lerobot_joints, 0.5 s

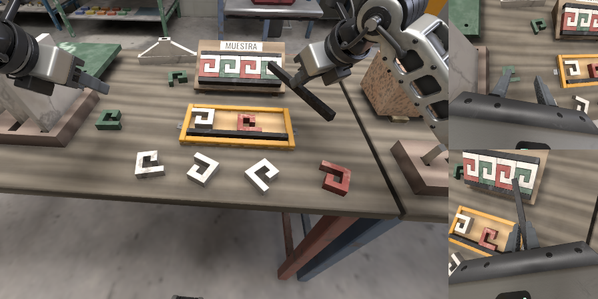R joints 57 30 -40 100 -128 89 17, 558 -130 109, 50 28 -82, 48 -88 0, 13. L joints 108 79 -103 122 -104 59 33, 471 297 134, 60 -16 -79, -26 -97 0, 48. Torso joints 360. Base. Camera 117 6 379, 64 5 -76, 7 -100 0
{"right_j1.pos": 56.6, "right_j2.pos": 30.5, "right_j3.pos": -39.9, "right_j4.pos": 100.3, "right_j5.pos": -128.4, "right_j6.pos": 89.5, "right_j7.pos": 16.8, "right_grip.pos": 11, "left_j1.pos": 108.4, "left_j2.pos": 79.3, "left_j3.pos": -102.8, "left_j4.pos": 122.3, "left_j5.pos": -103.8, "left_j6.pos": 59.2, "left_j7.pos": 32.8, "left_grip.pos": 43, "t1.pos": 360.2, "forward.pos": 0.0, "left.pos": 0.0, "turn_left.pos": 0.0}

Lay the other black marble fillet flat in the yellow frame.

{"right_j1.pos": 59.3, "right_j2.pos": 25.9, "right_j3.pos": -40.3, "right_j4.pos": 93.1, "right_j5.pos": -117.8, "right_j6.pos": 87.1, "right_j7.pos": -4.1, "right_grip.pos": 0, "left_j1.pos": 108.5, "left_j2.pos": 79.3, "left_j3.pos": -102.7, "left_j4.pos": 122.3, "left_j5.pos": -103.7, "left_j6.pos": 59.3, "left_j7.pos": 32.7, "left_grip.pos": 43, "t1.pos": 359.4, "forward.pos": 0.0, "left.pos": 0.0, "turn_left.pos": 0.0}
